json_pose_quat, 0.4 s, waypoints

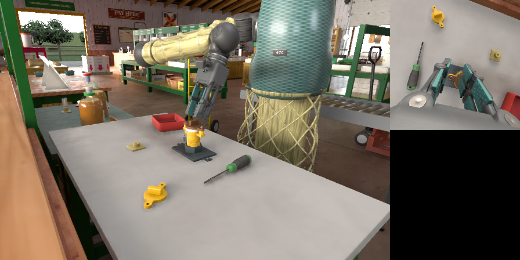R 742 -119 148, 38 -17 -91, -42 -91 0, 29. Camera 1374 209 331, -84 -45 -32, -48 88 2
{"arm": {"position": [0.742, -0.119, 0.148], "rotation": [0.044, 0.955, -0.208, 0.206], "gripper": 0.029}}

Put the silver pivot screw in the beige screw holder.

{"arm": {"position": [0.744, -0.118, 0.124], "rotation": [0.044, 0.955, -0.207, 0.206], "gripper": 0.020}}
